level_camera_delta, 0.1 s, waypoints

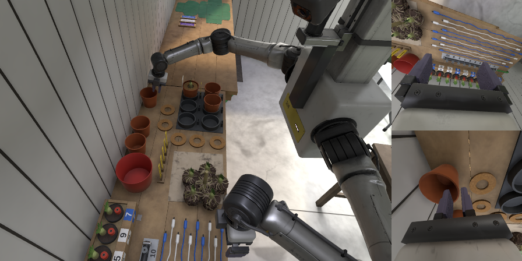R -167 840 1007, -13 99 1, 99 13 -7, 20. L 122 580 180, 0 100 0, 2 0 -100, 94. Base. Camera 956, 4 76 65, 100 -6 0

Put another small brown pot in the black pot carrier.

R500520500500500500500 L500500500 B500500501
